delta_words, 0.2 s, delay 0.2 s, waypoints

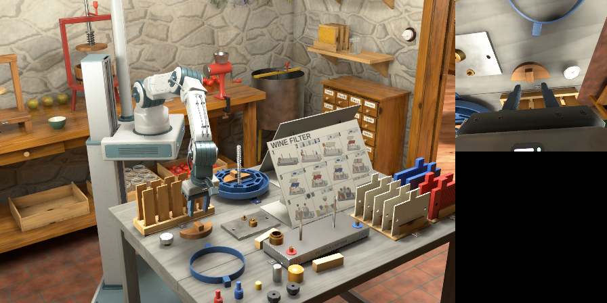R -115 795 1500, -14 97 22, -85 0 -53, 42. Base. Camera 882, -1 37 93, 100 2 0

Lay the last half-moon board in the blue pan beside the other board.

R right 2 down 36 away 1 tipaway 0 B501500499
